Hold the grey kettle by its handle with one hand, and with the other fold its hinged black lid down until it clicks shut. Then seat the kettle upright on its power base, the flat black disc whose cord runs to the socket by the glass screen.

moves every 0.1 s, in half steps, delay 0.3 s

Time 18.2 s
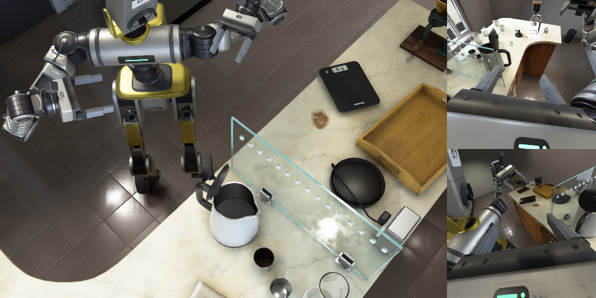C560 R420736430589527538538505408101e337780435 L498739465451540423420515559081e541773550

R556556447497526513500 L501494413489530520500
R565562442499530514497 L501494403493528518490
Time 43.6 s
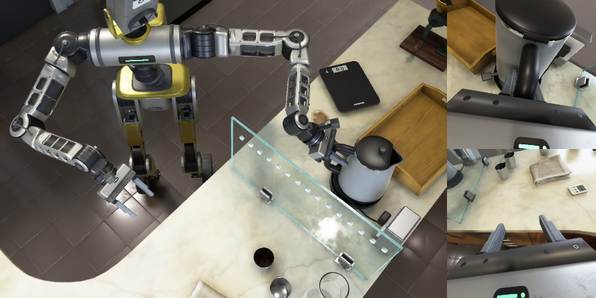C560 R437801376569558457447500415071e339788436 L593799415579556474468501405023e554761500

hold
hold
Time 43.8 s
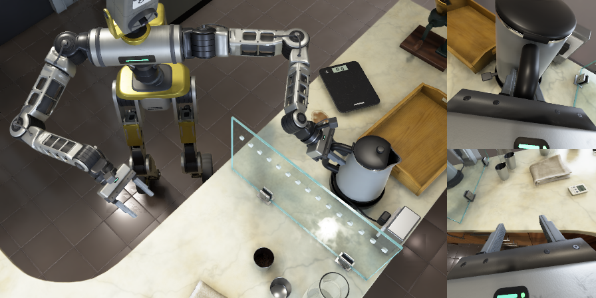C560 R437801376569558457447500415071e339788436 L592799415578557473466502406023e554762502

hold
L494488498
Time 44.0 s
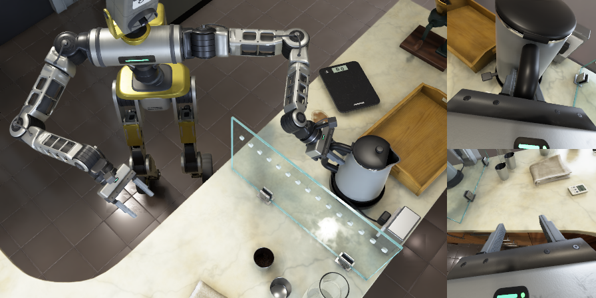C560 R437801376569558457447500415071e339788436 L592799415578557473466502406023e555762502

L494488495497502495500
L495488493
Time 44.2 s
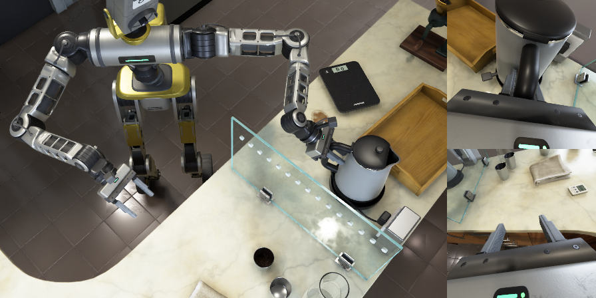C560 R437801376569558457447500415071e339788436 L592799415578557473466502406023e555762502

L497490495
L497492497495500496500
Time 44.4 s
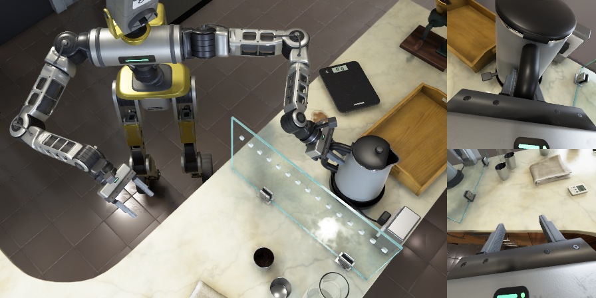C560 R437801376569558457447500415071e339788436 L591799415578557473466502406023e555762502

L497494500497500497500
L499496502
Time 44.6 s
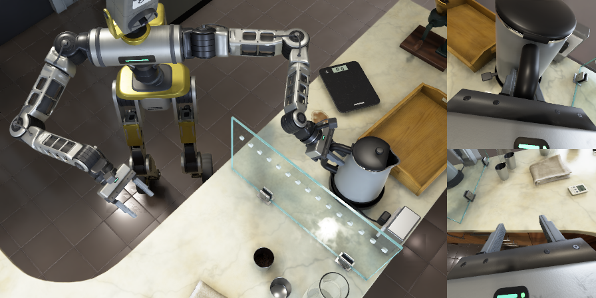C560 R437801376569558457447500415071e339788436 L591799414577558473465502406023e554762501

L499496502498502496500
hold
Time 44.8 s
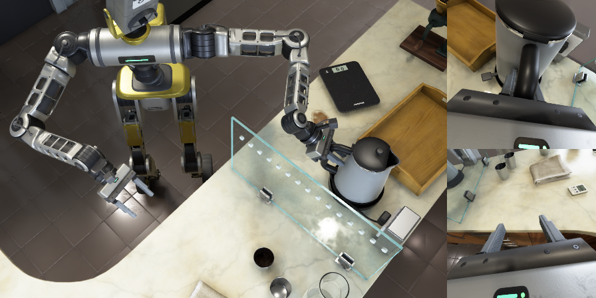C560 R437801376569558457447500415071e339788436 L591800414576559473466501406023e554762501

hold
L499500502500500503540
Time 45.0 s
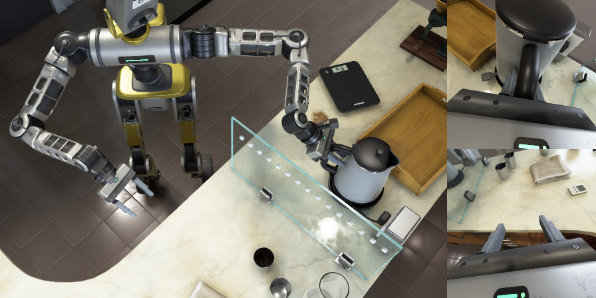C560 R437801376569558457447500415071e339788436 L591800414576559473465501406023e554762501

L496496502500500503540
L485488509500500500536
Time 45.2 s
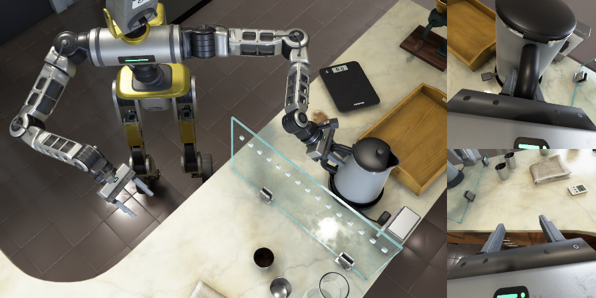C560 R437801376569558457447500415071e339788436 L591800414576559473465501406023e554762501

L471478513
L455464518
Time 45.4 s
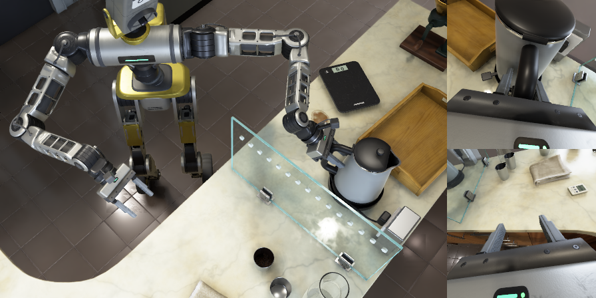C560 R436801376569558457447500415071e339788436 L591799414575560473465501406051e554762501

L443452523
L439446525
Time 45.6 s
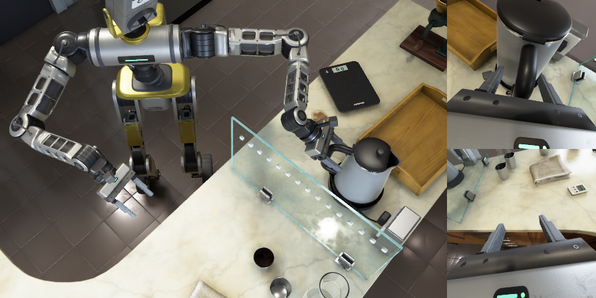C560 R436801376569558457447500415071e339788437 L588796415575560472465500406071e555762502

L440448523
L449458518
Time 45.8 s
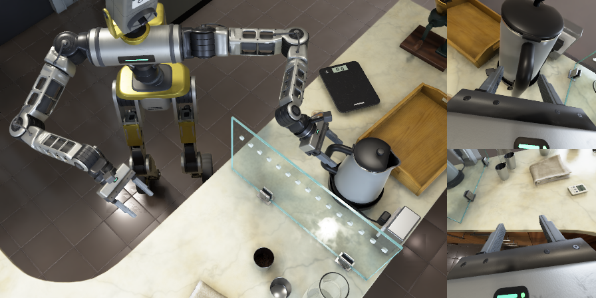C560 R436801376569558457447500415071e339788436 L582791417575560472465500406071e555762504

L461470513
L479484506
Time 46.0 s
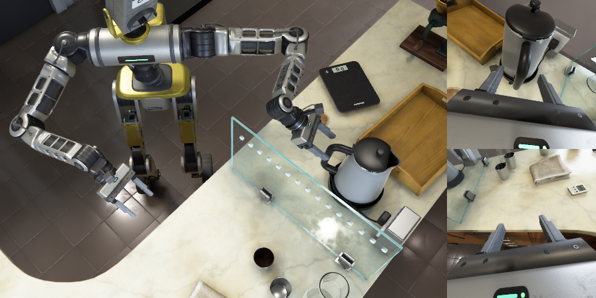C560 R436801376569558457447500415071e339788436 L576786420575560472465500406071e555762504

L493494502
hold
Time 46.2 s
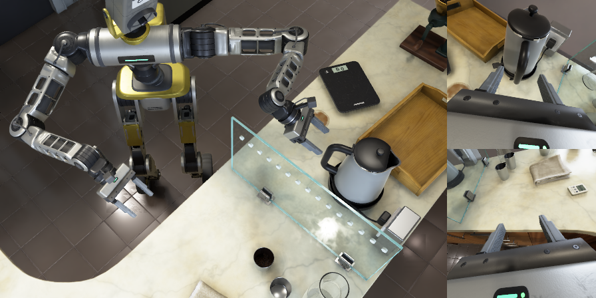C560 R436801376570558457447500415071e339788436 L572783421575560472465500406071e555762504

hold
hold
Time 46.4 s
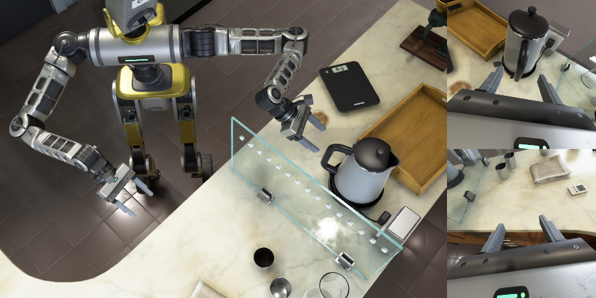C560 R436801376570558457447500415071e339788436 L570781422575560472465501406071e555761503

hold
L501504498
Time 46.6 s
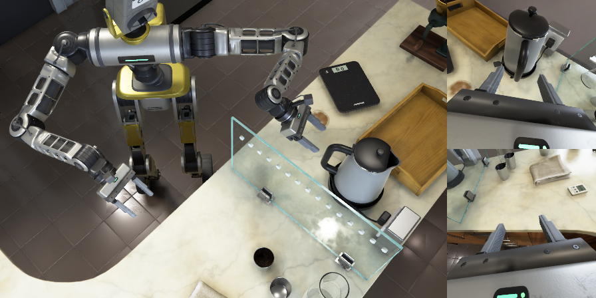C560 R436801376569558457447500415071e339788436 L570781422575560472465501406071e555761503

hold
L500504500
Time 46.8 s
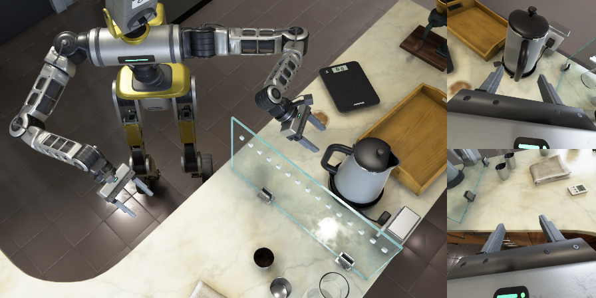C560 R436801376569558457447500415071e339788436 L570781422575560472465501406071e555761503

hold
L500500500
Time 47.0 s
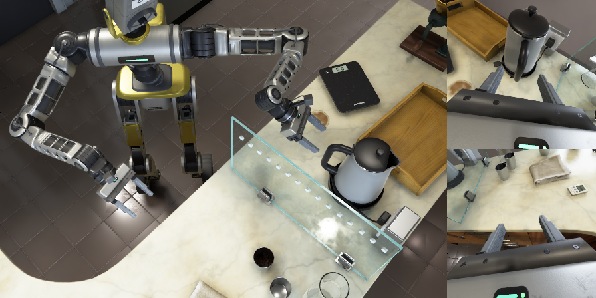C560 R436801376569558457447500415071e339788436 L571782422575560472465501406071e555761503

hold
hold
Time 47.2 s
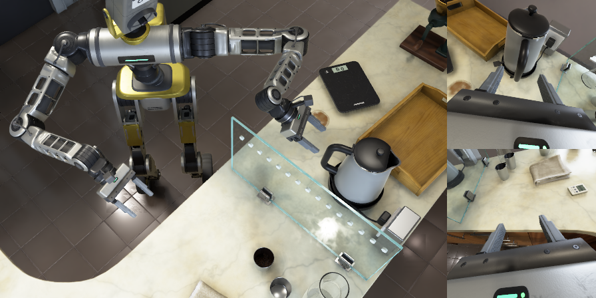C560 R436801376569558457447500415071e339788436 L571782422575560472465501406071e555761503

hold
hold
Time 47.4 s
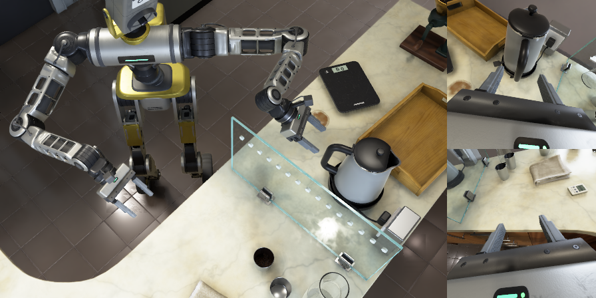C560 R436801376569558457447500415071e339788436 L571782422575560472465501406071e555761503

hold
hold
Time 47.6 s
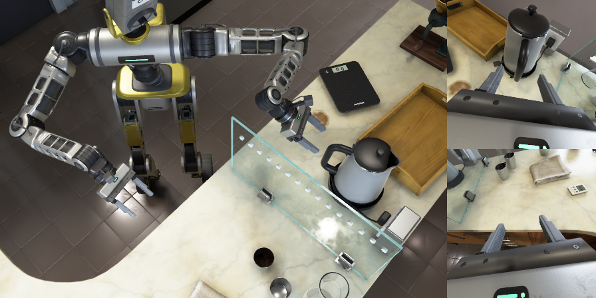C560 R436801376569558457447500415071e339788436 L571782422575560472465501406071e555761503

hold
hold
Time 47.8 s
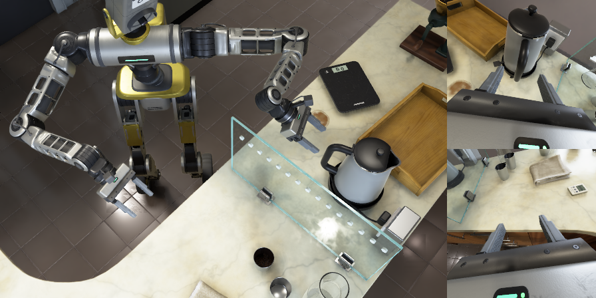C560 R436801376569558457447500415071e339788436 L571782422575560472465501406071e555761503

hold
hold
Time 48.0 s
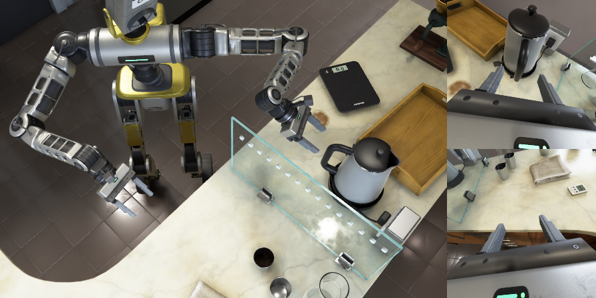C560 R436801376569558457447500415071e339788436 L571782422575560472465501406071e555761503

hold
hold
